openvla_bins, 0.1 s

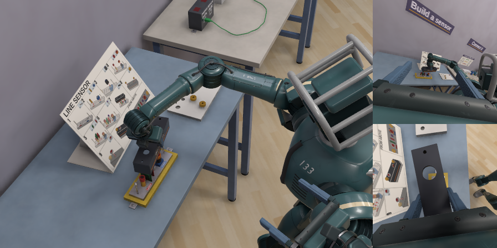R -119 61 1658, 16 33 93, 96 16 -22, 58. L 206 168 1010, -64 -47 60, 72 -64 27, 110. Base. Camera 1388, -6 -69 -72

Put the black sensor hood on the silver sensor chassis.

125 136 124 129 137 137 111 128 128 128 128 128 128 255 128 128 128
